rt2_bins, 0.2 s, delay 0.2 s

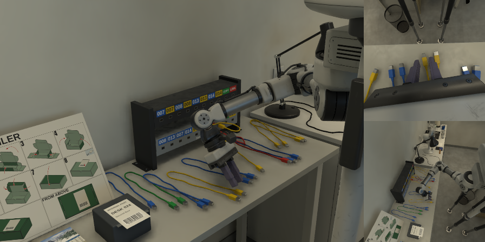R 532 32 807, -56 -13 -82, -22 97 0, 24. Camera -183 848 1457, 71 -60 -38, -65 -76 -3

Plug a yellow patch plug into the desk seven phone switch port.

0 127 127 122 128 128 128 200
